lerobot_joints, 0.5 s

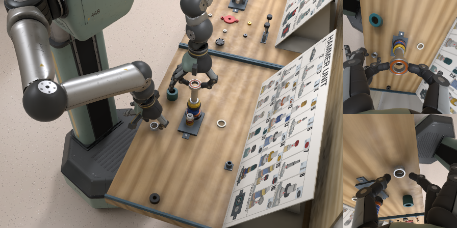R joints 91 34 -110 122 -61 -6 -16, 391 -77 834, -4 21 -98, -98 -18 1, 40, tips 0 -30 145, 23 102 129, 0 28 147, -23 103 129. L joints 115 18 -111 110 -69 18 31, 468 49 975, 1 -1 -100, 87 50 0, 35, tips 0 25 129, 23 -79 145, 0 -27 130, -23 -77 145. Torso joints 718. Camera 1014 -663 1945, -42 46 -78, 74 67 0
{"right_j1.pos": 90.9, "right_j2.pos": 34.3, "right_j3.pos": -110.5, "right_j4.pos": 121.8, "right_j5.pos": -60.6, "right_j6.pos": -6.3, "right_j7.pos": -16.1, "right_grip.pos": 32, "right_thumb_x.pos": 0.0, "right_thumb_y.pos": -29.7, "right_thumb_z.pos": 145.2, "right_index_x.pos": 23.0, "right_index_y.pos": 102.2, "right_index_z.pos": 129.3, "right_middle_x.pos": 0.0, "right_middle_y.pos": 28.4, "right_middle_z.pos": 146.9, "right_ring_x.pos": -23.0, "right_ring_y.pos": 102.5, "right_ring_z.pos": 129.3, "left_j1.pos": 115.2, "left_j2.pos": 18.0, "left_j3.pos": -111.4, "left_j4.pos": 110.0, "left_j5.pos": -69.0, "left_j6.pos": 17.5, "left_j7.pos": 30.7, "left_grip.pos": 28, "left_thumb_x.pos": 0.0, "left_thumb_y.pos": 25.1, "left_thumb_z.pos": 129.2, "left_index_x.pos": 23.0, "left_index_y.pos": -78.7, "left_index_z.pos": 144.8, "left_middle_x.pos": 0.0, "left_middle_y.pos": -27.5, "left_middle_z.pos": 130.4, "left_ring_x.pos": -23.0, "left_ring_y.pos": -77.2, "left_ring_z.pos": 144.8, "t1.pos": 718.2}

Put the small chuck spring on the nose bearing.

{"right_j1.pos": 89.3, "right_j2.pos": 34.2, "right_j3.pos": -111.2, "right_j4.pos": 120.6, "right_j5.pos": -59.6, "right_j6.pos": -7.7, "right_j7.pos": -17.6, "right_grip.pos": 32, "right_thumb_x.pos": 0.0, "right_thumb_y.pos": -29.3, "right_thumb_z.pos": 145.2, "right_index_x.pos": 23.0, "right_index_y.pos": 102.1, "right_index_z.pos": 129.2, "right_middle_x.pos": 0.0, "right_middle_y.pos": 28.0, "right_middle_z.pos": 146.8, "right_ring_x.pos": -23.0, "right_ring_y.pos": 102.4, "right_ring_z.pos": 129.4, "left_j1.pos": 110.9, "left_j2.pos": 17.8, "left_j3.pos": -113.4, "left_j4.pos": 109.4, "left_j5.pos": -66.8, "left_j6.pos": 12.6, "left_j7.pos": 30.2, "left_grip.pos": 16, "left_thumb_x.pos": 0.0, "left_thumb_y.pos": 16.4, "left_thumb_z.pos": 125.6, "left_index_x.pos": 23.0, "left_index_y.pos": -78.3, "left_index_z.pos": 145.0, "left_middle_x.pos": 0.0, "left_middle_y.pos": -14.4, "left_middle_z.pos": 125.4, "left_ring_x.pos": -23.0, "left_ring_y.pos": -77.3, "left_ring_z.pos": 144.7, "t1.pos": 718.2}
